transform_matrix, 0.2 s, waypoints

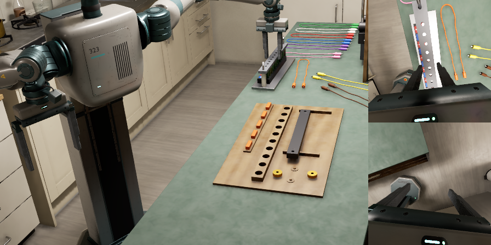R 456 -392 268, 0 0 -100, 0 -100 0, 128. L 132 786 94, 0 -1 -100, 89 45 0, 48. Base. Camera 1668 -799 960, -73 50 -47, 61 78 -11
right matrix: 1.000 -0.001 -0.002 0.456 -0.001 -1.000 0.000 -0.392 -0.002 0.000 -1.000 0.268; gripper: 0.128
left matrix: -0.454 0.891 -0.001 0.132 0.891 0.454 -0.006 0.786 -0.004 -0.004 -1.000 0.094; gripper: 0.048
base: 0.000 0.000 0.000

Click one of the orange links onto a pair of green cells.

right matrix: 1.000 0.000 -0.002 0.456 0.000 -1.000 0.001 -0.392 -0.002 -0.001 -1.000 0.268
left matrix: -0.454 0.891 -0.002 0.132 0.891 0.454 -0.005 0.785 -0.004 -0.004 -1.000 0.107
